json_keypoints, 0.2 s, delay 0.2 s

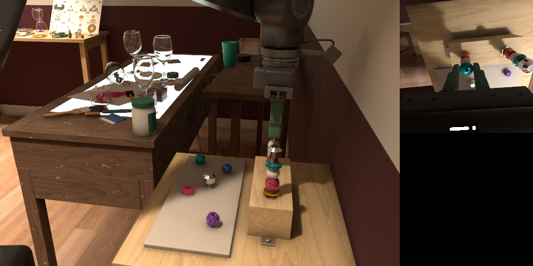R 598 264 939, -1 -3 -100, -23 -97 3, 26. Camera 435 -389 1204, 3 92 -38, 100 -3 0
{"arm": {"points": [599.5, 267.1, 1059.1, 603.4, 285.8, 938.4, 593.0, 241.2, 939.9]}}

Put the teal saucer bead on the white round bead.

{"arm": {"points": [599.7, 267.7, 1049.8, 601.8, 278.6, 929.4, 595.1, 249.7, 930.3]}}
